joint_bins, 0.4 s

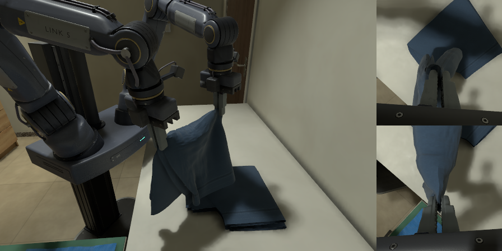R joints 16 19 30 95 -21 70 -59, 455 -185 1099, 3 17 -99, 98 -18 0, 6. L joints -36 40 -15 72 -14 78 105, 515 50 1101, 2 8 -100, 97 -23 0, 5. Torso joints 558. Base. Camera 712 -523 1364, -42 78 -46, 88 47 -1

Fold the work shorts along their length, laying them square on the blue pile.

128 128 128 128 128 128 128 10 128 128 128 128 128 128 128 7 128 129 128 127
